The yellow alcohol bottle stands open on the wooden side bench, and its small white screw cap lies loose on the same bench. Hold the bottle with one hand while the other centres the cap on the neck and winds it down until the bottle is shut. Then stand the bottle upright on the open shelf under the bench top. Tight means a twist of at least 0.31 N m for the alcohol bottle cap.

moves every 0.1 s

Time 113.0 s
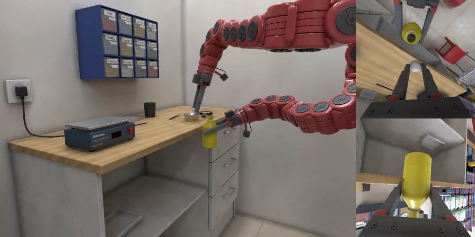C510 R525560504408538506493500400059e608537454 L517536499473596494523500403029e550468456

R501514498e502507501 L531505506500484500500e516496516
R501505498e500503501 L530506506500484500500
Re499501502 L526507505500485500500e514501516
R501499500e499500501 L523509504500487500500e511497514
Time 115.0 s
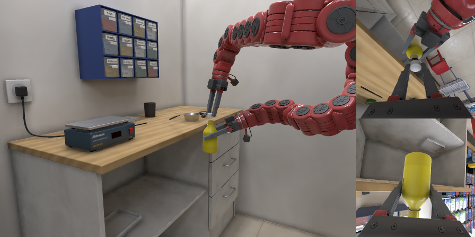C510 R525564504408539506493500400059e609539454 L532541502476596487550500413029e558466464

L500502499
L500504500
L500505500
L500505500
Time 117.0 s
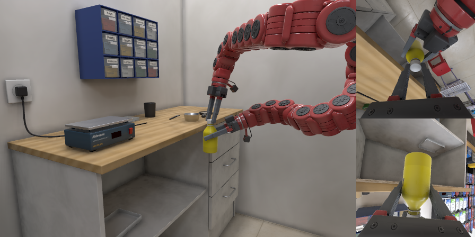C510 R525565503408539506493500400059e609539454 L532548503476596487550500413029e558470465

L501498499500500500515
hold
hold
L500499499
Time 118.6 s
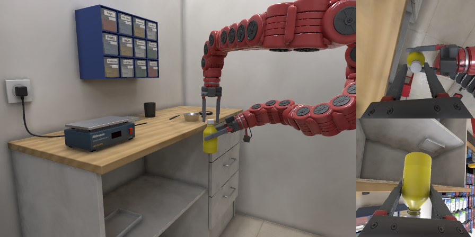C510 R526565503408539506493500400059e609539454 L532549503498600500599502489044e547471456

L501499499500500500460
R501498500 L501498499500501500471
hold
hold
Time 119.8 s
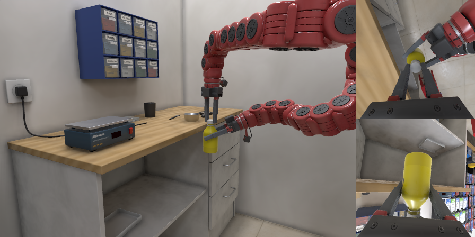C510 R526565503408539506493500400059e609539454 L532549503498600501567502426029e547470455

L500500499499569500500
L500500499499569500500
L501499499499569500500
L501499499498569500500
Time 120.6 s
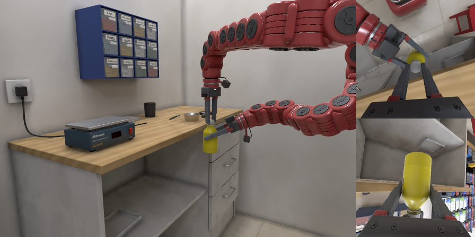C510 R526565504408539506493500400059e609539454 L532549503500600501420500441029e546470455

L501500499499569501500
L501500499499569501500
L501499499499570501500
L500499499499570500500
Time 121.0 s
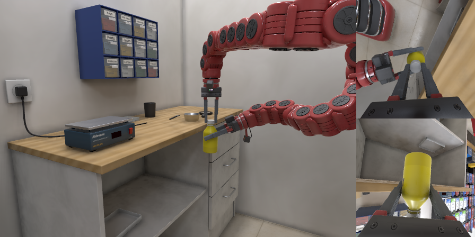C510 R526565504408539506493500400059e609539454 L533549503500600500400500510029e546470456

L500500499499569500500
L500500499499567500500
L501499499499557501500
L501499499500546501500
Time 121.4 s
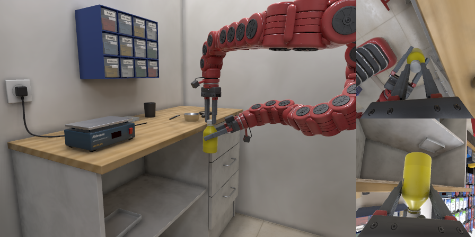C510 R525565504408539506493500400059e609539454 L532549503500600499446501584029e546470457

L501499499500537500500
L500500499500533500500
L500500499499533500500
L500499499499533500500
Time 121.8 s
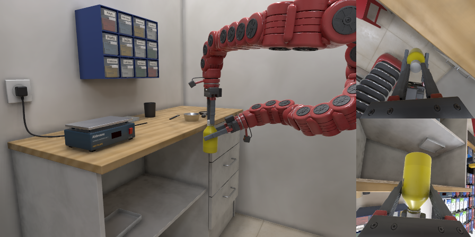C510 R526565504408539507493500400059e609539453 L532549503499600499486501599029e547470457

L501499499500534500500
L501499499500533500500
R500498499500499500505 L501499499500526500500
R501498499500500500500 L501499499500498500500
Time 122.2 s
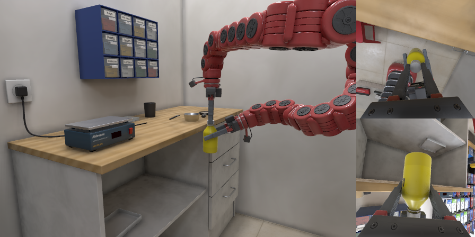C510 R526565504408539508492500400058e609539453 L532549503499600499520501598029e547470457

hold
hold
R501499501 L500499500
hold
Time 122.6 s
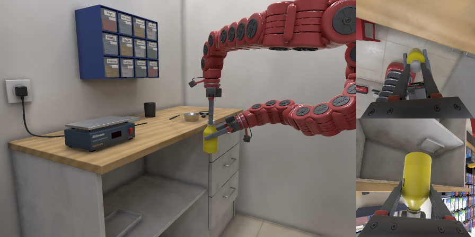C510 R526565504408539506494500400058e609539454 L532549503499600499516501599029e547470457

L500499499500497500521
hold
R501498500500503500500
hold
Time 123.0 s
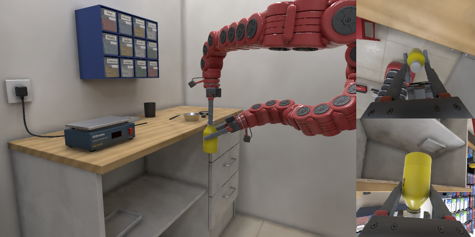C510 R526565504408539507492500400058e609539453 L532549503499600499514501599047e547470457

L501498499
R500499499 L501491499
R500499499500499500500 L501481499
L501464500
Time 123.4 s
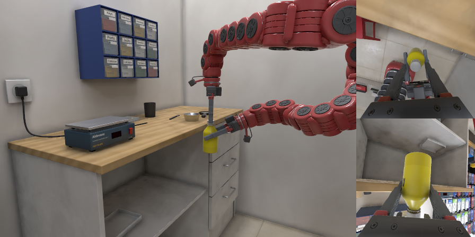C510 R526565504408539508491500400058e609539453 L532547503499600499514501599050e547469457

R501499499 L501449499501500500500
R501504499 L501439500
R501510500e501504501 L501436498e496461499
R501511500e502506502 L501447498500500499500e496461502
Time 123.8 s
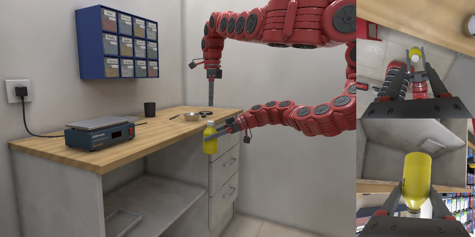C510 R526566504408539507492500400058e609539453 L532528503498600500514500599050e546460455

L501461499
L502478499
hold
L500496499500500499500
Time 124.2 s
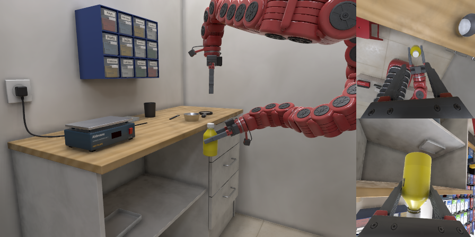C510 R526568504408539508492500400058e610540453 L533518503499600500514500599050e546452455

hold
hold
hold
hold
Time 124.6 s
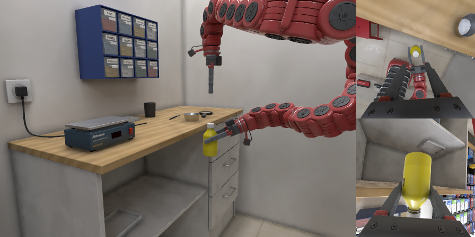C510 R526568504408539507492500400058e610540453 L532518503500600500514500599050e545452455

hold
L502499500
hold
hold
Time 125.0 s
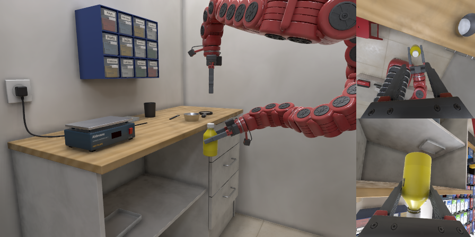C510 R526568504408539507492500400058e610540453 L533518503500600500514500599050e546452455

hold
hold
R501500499 L501501499
R501505499e499507501 L501505499e500505501
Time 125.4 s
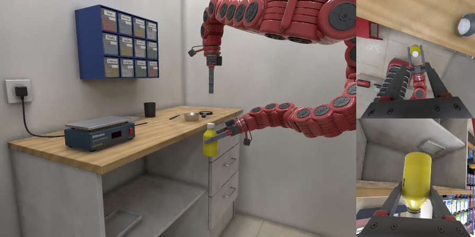C510 R526568504408539507492500400058e610540453 L533518503500600500514500599050e546452455

R501511499e499513501 L501511499e500511501
R500517500e499519501 L500517498e500518501
R500521500e499523501 L500521498e500523501
R500526500e500527501 L500527498e500527501
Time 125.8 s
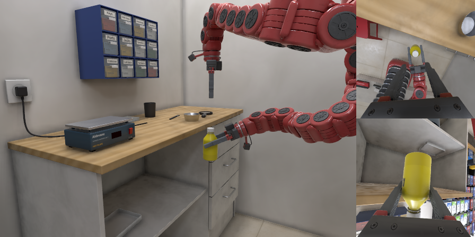C510 R526573504408539507492500400058e610546453 L533523503500600500514500599050e546458455

R501531499e501530501 L501531499e500530501
R501530499e501529501 L501530499e500529502
R501527499e500527501 L501527499e500527502
R501524499e500526501 L501524499e500526502
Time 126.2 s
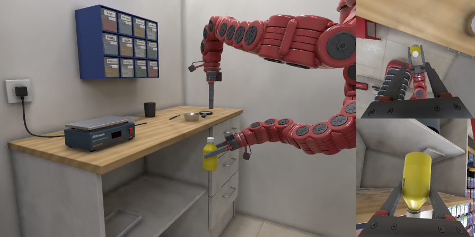C510 R526584504408539507492500400058e610556454 L533533503500600500514500599050e546468455

R501524499e500526501 L501524499e500526501
R500523499e499526501 L501524499e500525501
R500526499e499527501 L500526499e500526501
R500525499e499527501 L500525499e500526502
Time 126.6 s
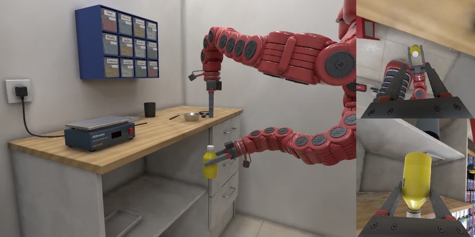C510 R526594504408539507492500400058e610565454 L533544503500600500514500599050e546477455

R501525499e500527501 L501525499e500527502
R501524500e500526501 L501525499e500526501
R501523500e499525501 L501524499e500525501
R500524500e499526501 L500524499e500525501
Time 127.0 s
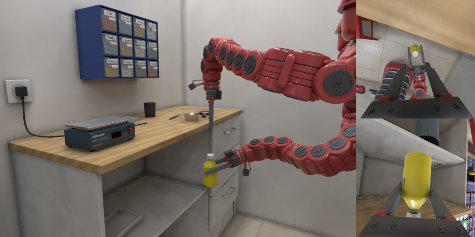C510 R526603504408539507492500400058e610575454 L533553503500600500514500599050e546486455

R500525499e499527500 L501525499e500527501
R500527499e500528500 L501527499e500528502
R501526499e500528500 L501527499e500528501
R501526500e500527501 L500526499e500527501
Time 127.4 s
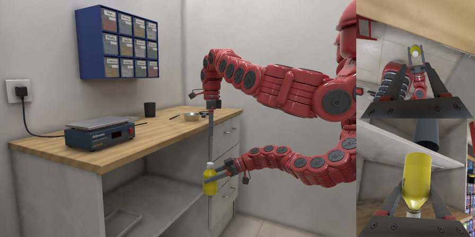C510 R526612504408539507492500400058e610584454 L533561503500600500514500599050e546496455

R501525500e500526501 L501525499e500526501
R500523499e499525501 L501523499e500525502
R500522499e499524500 L501522499e500524502
R500519499e498523500 L500519499e500523502
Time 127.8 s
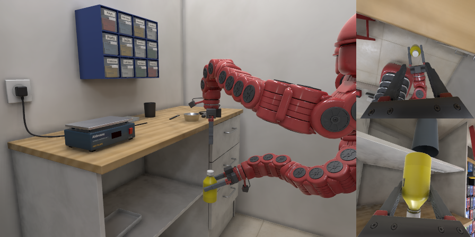C510 R526622504408539507492500400058e610593454 L533571503500600500514500599050e546505455

R501514500e498519500 L500515499e500518502
R501508500 L501509500e500511502
L501503500e500505502
hold
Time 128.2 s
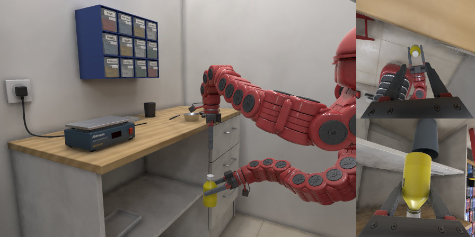C510 R526626504408539507492500400058e610598453 L533576503500600500514500599050e546510456

hold
R495500506500502500500
R489501515500504500500
R478502530500509500500
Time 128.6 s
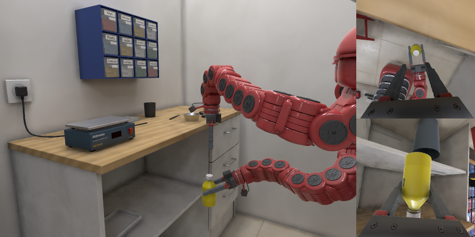C510 R524626506408539509490500400058e609598455 L533576503500600500514500599050e546510455

R469503544500513500500
R462502555501517499500
R461503557501518499500
R460503557501518499500
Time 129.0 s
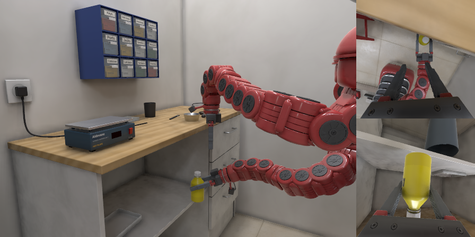C510 R511628522411540524473500404058e600598464 L533576503500600500514500599050e546510455

R461505554500517499500
R465509546500515499500
R470511538500513499500e482491546
R478512524500509499500e487497536
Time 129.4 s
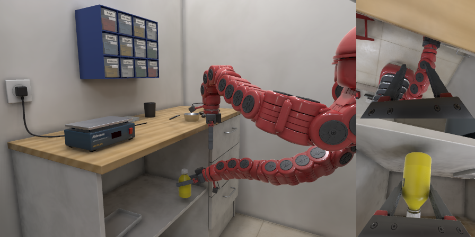C510 R498632539418541540456500410058e592595480 L533576503500600500514500599050e546510455

R485507516501507500500e489500524 Le499501500
R492502508e493501511
Re497501504 L501498499
R500496501
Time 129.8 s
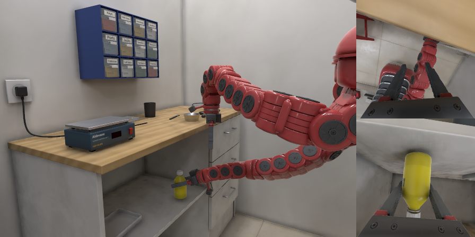C510 R494635543421541545451500413058e589594486 L533576503500600500514500599050e546510455

hold
hold
R501498500
R501500500
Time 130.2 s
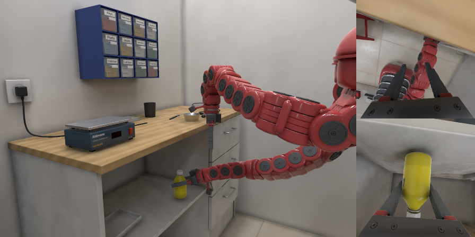C510 R494635543421541545451501413058e589595486 L533576503500600500514500599050e546510455

R501502500
R500504500
R501504500
R501504500
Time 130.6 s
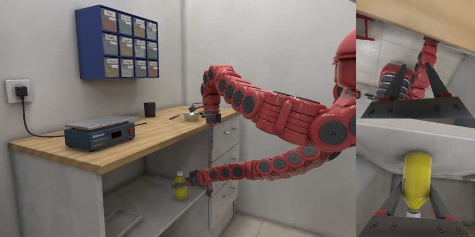C510 R494636543421541545451501413058e589595487 L533576503500600500514500599050e546510455

R501504499
R501505499
R501498499
hold
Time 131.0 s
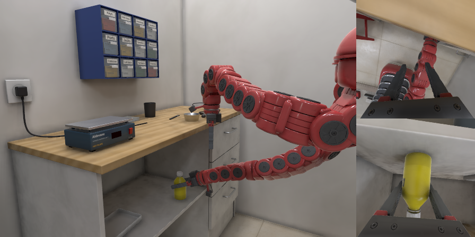C510 R493637543421540545451500413058e589595487 L533576503500600500514500599050e546510455

hold
hold
hold
hold
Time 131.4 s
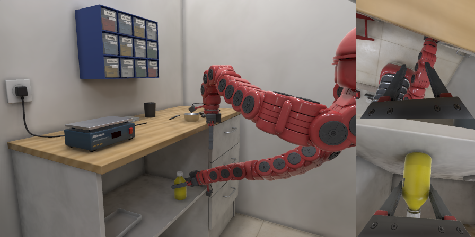C510 R494637543421541545451501413058e589595487 L533576503500600500514500599050e546510455

R501498499500500501522
hold
hold
R501499499
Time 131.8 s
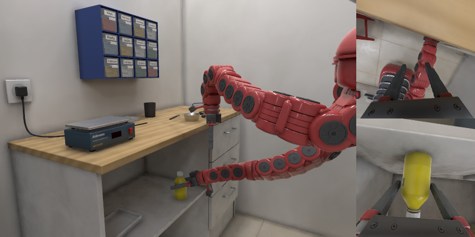C510 R494636543420540545451500413080e589595487 L533576503500600500514500599050e546510455

R502499498
R507497495
R514493492
R521487488e508498470
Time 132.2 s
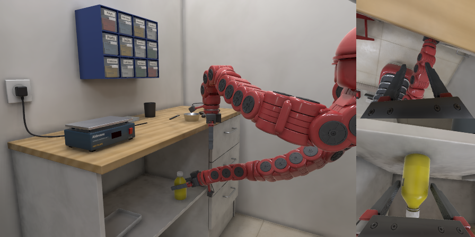C510 R495637542421541545451500413080e590595484 L533576503500600500514500599050e546510455

R526483486500500500500e508501460
R531481482e509504455
R536479479
R540478476
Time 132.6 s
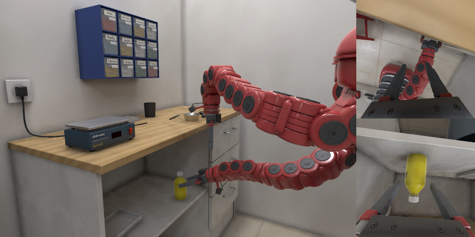C510 R506630536420541545451500413080e594595469 L533576503500600500514500599050e546510455

R537481479
R527487484
R514492490
hold
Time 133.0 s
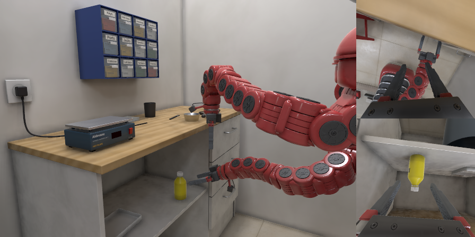C510 R516625531421541545451500413080e598595458 L533576503500600500514500599050e546510455

R501498498
hold
hold
hold
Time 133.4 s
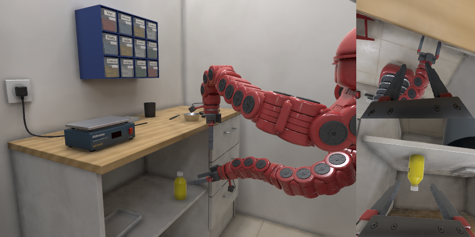C510 R517625530421541545451500413080e598595458 L533576503500600500514500599050e546510455

hold
hold
hold
hold
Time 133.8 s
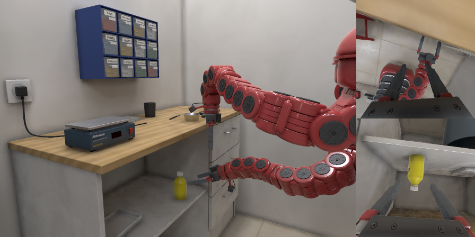C510 R517625530421541545451500413080e598595457 L533576503500600500514500599050e545510455

done
